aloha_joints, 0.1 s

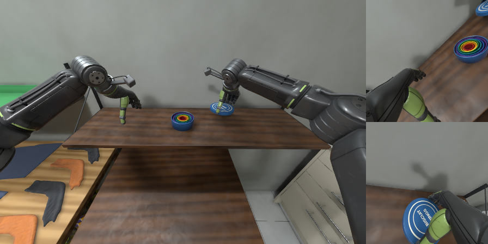R joints 106 27 -94 67 69 -81 74, 665 -197 1151, 6 10 -99, 85 -52 0, 96, tips 16 -21 119, 21 107 124, 4 106 125, -13 102 122, -28 101 104. L joints 94 47 -68 93 73 -85 34, 565 223 1167, -1 -1 -100, -98 17 1, 96, tips 15 17 120, 21 -111 122, 4 -111 122, -13 -112 119, -28 -109 99. Torso joints 458. Base. Head 0 35. Camera 113 1 1444, 82 0 -58, 0 -100 0
[1.639, 0.816, -1.179, 1.620, 1.277, -1.482, 0.590, 1.00, 0.015, 0.017, 0.120, 0.021, -0.111, 0.122, 0.004, -0.111, 0.122, -0.013, -0.112, 0.119, -0.028, -0.109, 0.099, 1.857, 0.478, -1.645, 1.177, 1.201, -1.416, 1.297, 1.00, 0.016, -0.021, 0.119, 0.021, 0.107, 0.124, 0.004, 0.106, 0.125, -0.013, 0.102, 0.122, -0.028, 0.101, 0.104, 0.458, 0.000, 0.000, 0.000, 0.001, 0.611]

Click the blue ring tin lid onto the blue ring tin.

[1.639, 0.817, -1.179, 1.620, 1.277, -1.481, 0.589, 1.00, 0.015, 0.017, 0.120, 0.021, -0.111, 0.122, 0.004, -0.112, 0.122, -0.013, -0.111, 0.119, -0.028, -0.109, 0.099, 1.853, 0.469, -1.624, 1.218, 1.210, -1.403, 1.264, 1.00, 0.014, -0.014, 0.121, 0.020, 0.099, 0.126, 0.004, 0.104, 0.125, -0.012, 0.099, 0.122, -0.027, 0.101, 0.104, 0.458, 0.000, 0.000, 0.000, 0.001, 0.613]
